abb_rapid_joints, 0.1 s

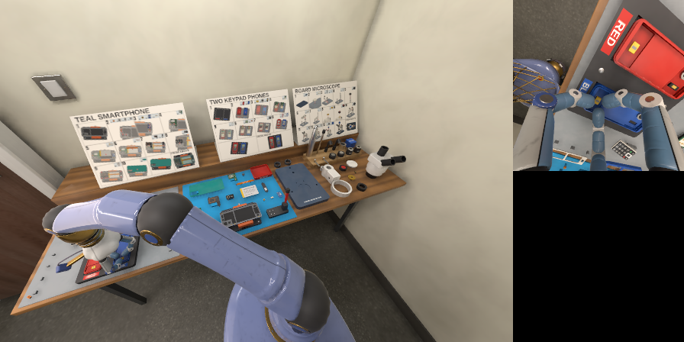R joints -51 51 12 63 -10 67 62, 382 498 17, -1 0 -100, 100 1 -1, 13, tips 0 -15 132, 12 7 132, -12 7 132. Torso joints 382. Base. Camera 18 125 648, 69 -23 -69, -32 -95 0
MoveAbsJ [-50.7,51.2,12.2,62.8,-10.0,67.4,61.8], vmax, fine, tool0;
g_MoveTo 12.9;
Set_thumb [0.0,-14.8,132.1];
Set_index [12.4,7.3,131.9];
Set_middle [-12.3,7.0,131.8];
Set_torso [381.9];
Set_base [0.0,0.0,0.0];

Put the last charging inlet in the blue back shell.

MoveAbsJ [-50.8,51.2,12.2,62.7,-10.0,67.5,61.8], vmax, fine, tool0;
g_MoveTo 15.7;
Set_thumb [0.0,-16.0,132.9];
Set_index [14.1,7.9,132.9];
Set_middle [-13.5,7.9,132.6];
